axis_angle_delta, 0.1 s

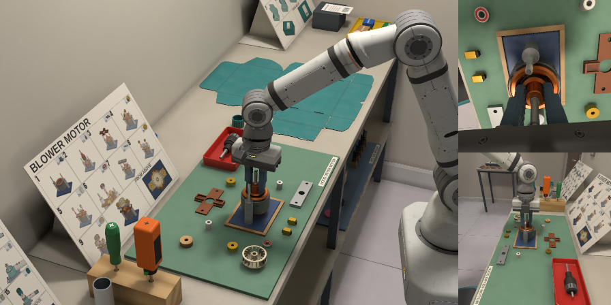R 549 40 97, 0 0 -100, 97 -26 0, 21. Camera 421 1345 1067, 12 -82 -55, -99 -14 0

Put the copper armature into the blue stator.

position: -0.1 0.0 0.0; gripper: 3.8
